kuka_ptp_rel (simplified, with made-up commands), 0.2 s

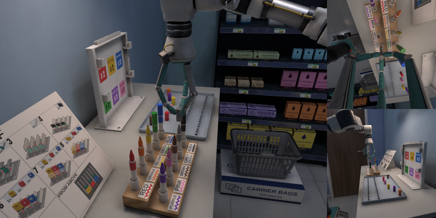R joints 115 23 -90 106 107 -92 126, 553 14 181, 0 0 -100, 73 -68 0, 10, tips 0 -12 198, 9 6 198, -10 6 198. Torso joints 256. Base. Camera 450 578 487, 22 -86 -46, -97 -24 -3

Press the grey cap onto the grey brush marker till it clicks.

PTP_REL {A1 -0.39, A2 0.01, A3 -0.27, A4 0.34, A5 -0.45, A6 0.39, A7 0.23}
GRIP(15.7)
